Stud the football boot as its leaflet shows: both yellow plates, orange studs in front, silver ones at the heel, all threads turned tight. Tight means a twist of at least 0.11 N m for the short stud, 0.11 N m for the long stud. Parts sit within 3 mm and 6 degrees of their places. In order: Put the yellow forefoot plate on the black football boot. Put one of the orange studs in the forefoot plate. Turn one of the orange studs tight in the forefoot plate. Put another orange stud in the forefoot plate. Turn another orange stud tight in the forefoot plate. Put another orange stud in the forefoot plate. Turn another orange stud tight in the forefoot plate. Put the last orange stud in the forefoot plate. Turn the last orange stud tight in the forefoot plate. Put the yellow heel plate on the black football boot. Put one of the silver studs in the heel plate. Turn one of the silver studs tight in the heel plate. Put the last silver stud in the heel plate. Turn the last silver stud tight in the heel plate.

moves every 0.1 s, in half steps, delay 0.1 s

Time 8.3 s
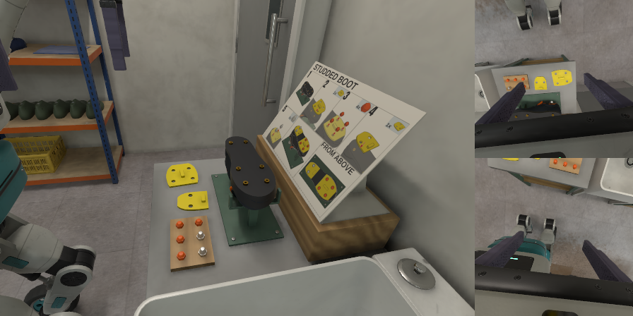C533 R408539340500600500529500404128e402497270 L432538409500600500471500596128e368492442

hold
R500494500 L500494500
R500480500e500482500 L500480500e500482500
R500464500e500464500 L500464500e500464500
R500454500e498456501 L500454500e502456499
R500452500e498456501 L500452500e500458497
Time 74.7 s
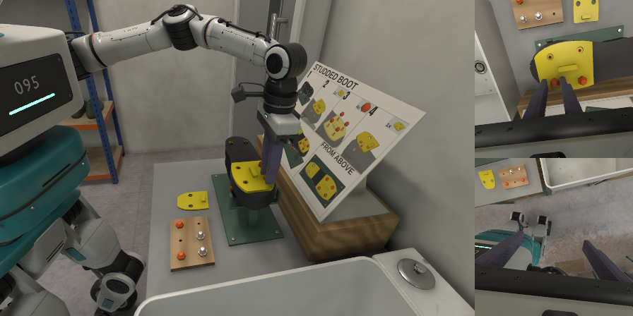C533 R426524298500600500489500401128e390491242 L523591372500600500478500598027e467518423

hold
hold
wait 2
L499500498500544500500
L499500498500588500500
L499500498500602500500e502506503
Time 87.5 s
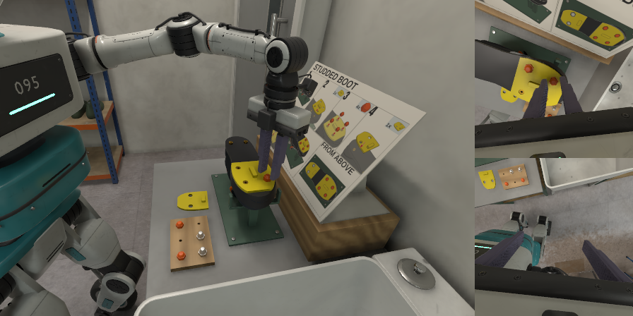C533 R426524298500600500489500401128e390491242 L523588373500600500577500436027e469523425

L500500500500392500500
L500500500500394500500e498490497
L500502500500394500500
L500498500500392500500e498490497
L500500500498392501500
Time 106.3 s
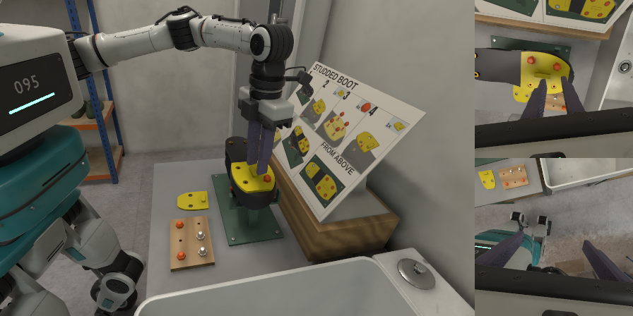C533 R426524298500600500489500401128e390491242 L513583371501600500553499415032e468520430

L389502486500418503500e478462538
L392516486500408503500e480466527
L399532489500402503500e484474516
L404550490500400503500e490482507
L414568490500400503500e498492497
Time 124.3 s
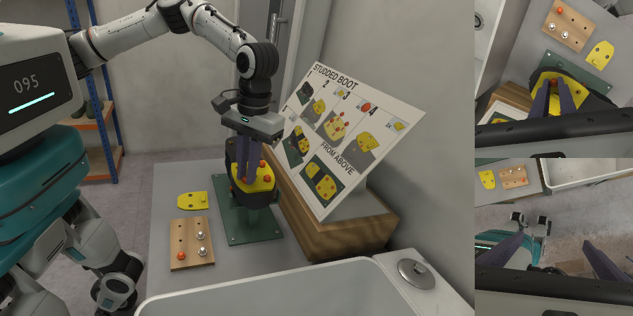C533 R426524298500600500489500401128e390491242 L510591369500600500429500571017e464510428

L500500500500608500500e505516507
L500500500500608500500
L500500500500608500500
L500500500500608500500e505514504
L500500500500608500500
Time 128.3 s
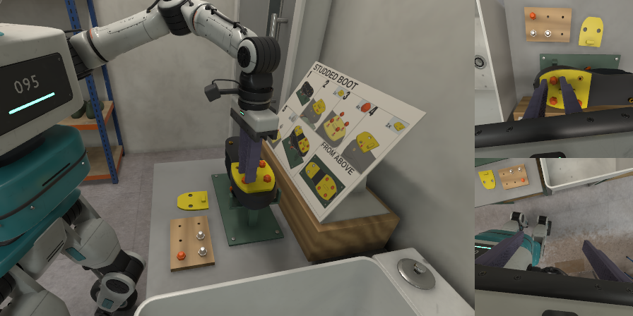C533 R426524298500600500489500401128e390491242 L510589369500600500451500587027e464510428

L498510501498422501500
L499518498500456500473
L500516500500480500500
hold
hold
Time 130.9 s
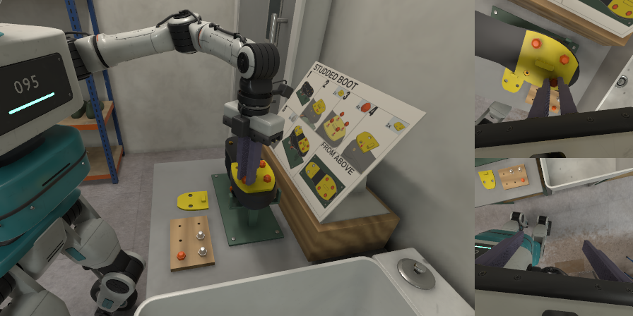C533 R426524298500600500489500401128e390491242 L510591369500600500563500422017e468522432

L500502500500600500510e501508502
L500502500500562500500
L500502500500522500500
hold
L500498500500496500500
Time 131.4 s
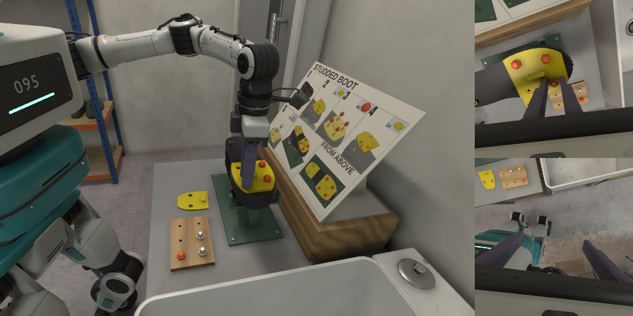C533 R426524298500600500489500401128e390491242 L510592370500600500508500400027e468524432

L500488500500486500500
L500480500500468500500
L500486500500434500500
L500496500500402500500e496484498
L500500500500390500500
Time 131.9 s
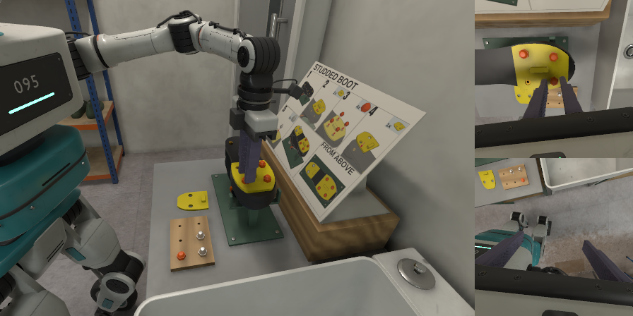C533 R426524298500600500489500401128e390491242 L510589370500600499545500411027e468522432

L500498500500388500500
L500500500500386500500e498488497
L500500500500386500500
L499500498500386500500e497484495
L500500500501386502500
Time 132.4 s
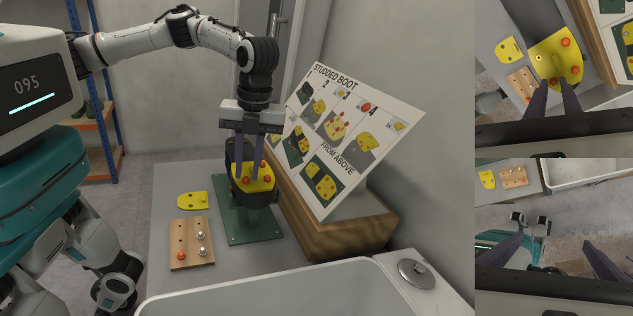C533 R426524298500600500489500401128e390491242 L510589369500600500600500499027e467519432

L500500500500386503500e495484493
L500500500498386501500
L500500500500386500500
L500500500500386500500e495484493
L500500500500386500500
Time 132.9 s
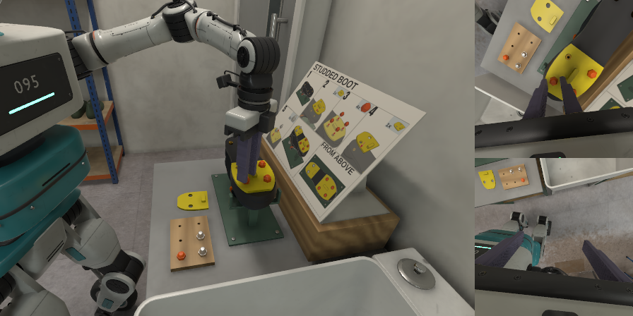C533 R426524298500600500489500401128e390491242 L510589370500600500546500589027e466515430

L500500500500388500500e494482492
L500500500500388500500
L500498500498386501500e494482492
L500500500498386501500
L500502500500392500500e493482490
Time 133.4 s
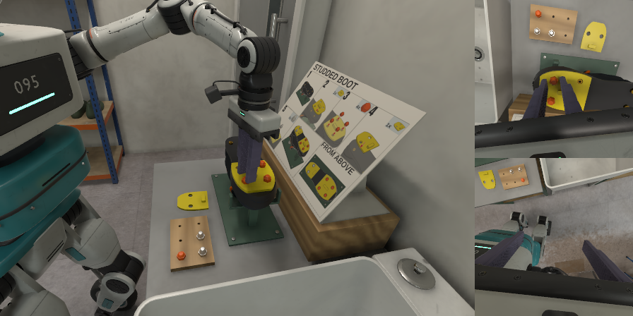C533 R426524298500600500489500401128e390491242 L510589370500600500442500582027e464510428

L500510500500422500500
L500518500500456500473
L500514500500480500500
L500506500
L500500500
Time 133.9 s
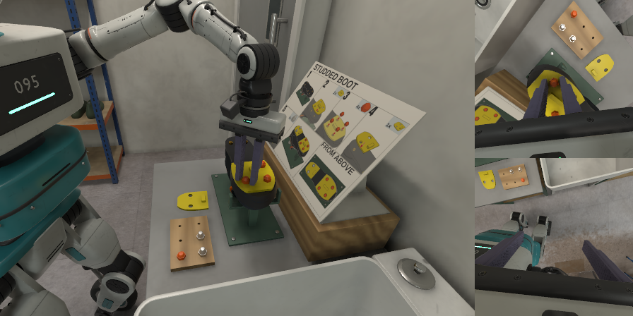C533 R426524298500600500489500401128e390491242 L510592369500600500409500542018e463508427

hold
hold
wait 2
L500500500500546500500
L500500500500594500500e506514508
L500500500500608500500
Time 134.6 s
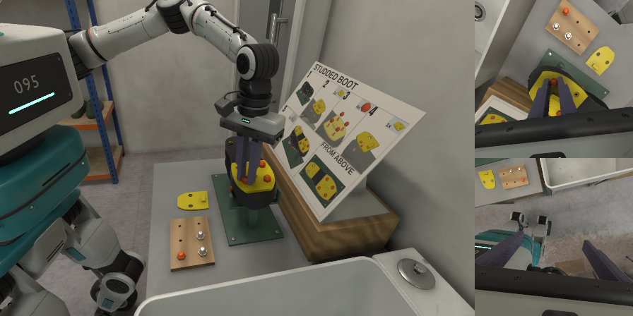C533 R426524298500600500489500401128e390491242 L510592369500600500422500563017e464509427

L500500500500608500500e506516508
L500500500500608500500
L500500500500608500500e505516507
L500500500500608500500
L500500500500608500500e505514507
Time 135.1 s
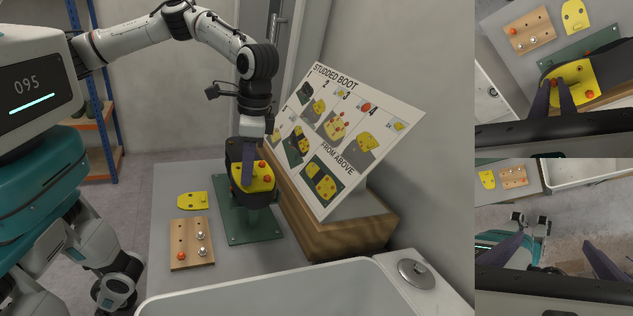C533 R426524298500600500489500401128e390491242 L510592369500600500516500599017e465513429

L500500500500608500500
L501500502500608500500
L501500502500608500500e502512506
L501500502500608500500
L501500502500608500500e502510503
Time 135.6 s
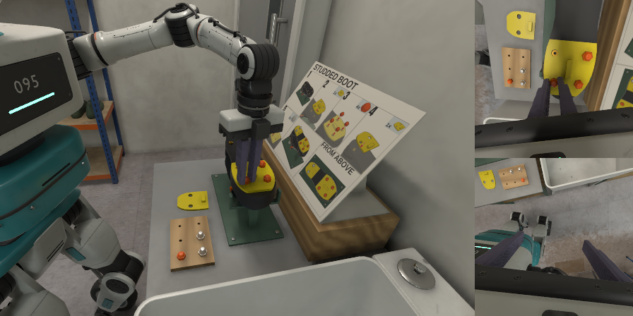C533 R426524298500600500489500401128e390491242 L510592369500600500593500536017e467518431

L501500502499608498500
L501500502499608498500
L501500502502608499500e501510502
L501500502502608499500
L501502502499608498500e503506500
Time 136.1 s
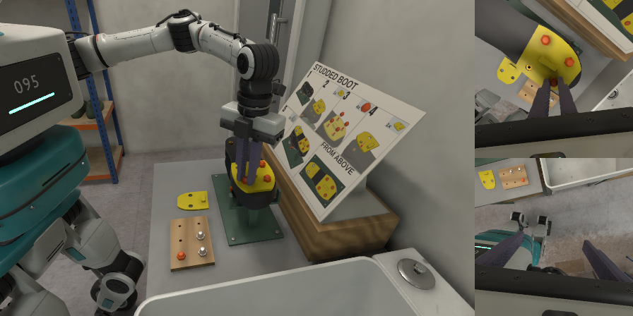C533 R426524298500600500489500401128e390491242 L510592369500600500578500438017e468521432

L501502502499608498500
L501502502500602497510
L503502500500562500500
L503500500500520500500
hold
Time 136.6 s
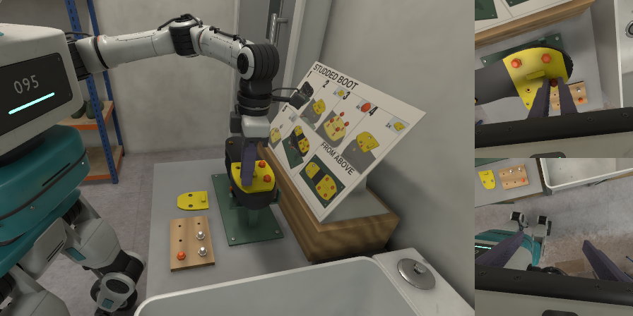C533 R426524298500600500489500401128e390491242 L510592369500600500510500400026e468524432

L500500500500498500500
L498490501500486500500
L499480498500468500500e496482498
L499484498500434500500e497480495
L499496498500402500500e496486498
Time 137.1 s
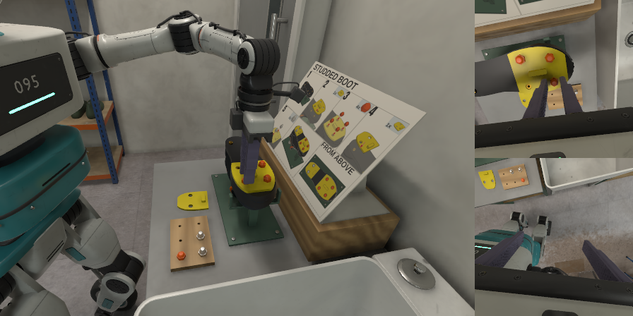C533 R426524298500600500489500401128e390491242 L510589370500600500528500404027e468522432

L500500500500390500500
L500500500500388500500
L500500500500386500500e498488497
L500500500498386501500
L500500500498386501500e497484495
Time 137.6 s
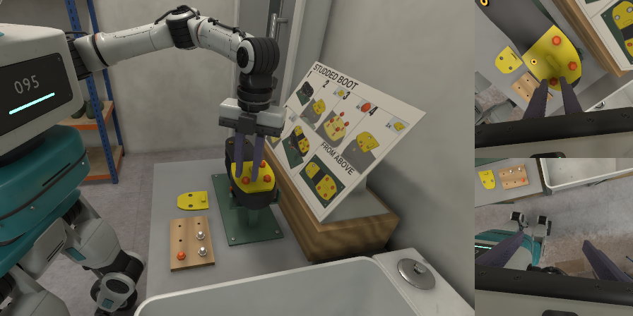C533 R426524298500600500489500401128e390491242 L510589370500600500598499478027e467519432

L500500500501386502500
L499498498501386502500e495484493
L500500500500386500500
L500502500500388500500e495484496
L500500500500388500500
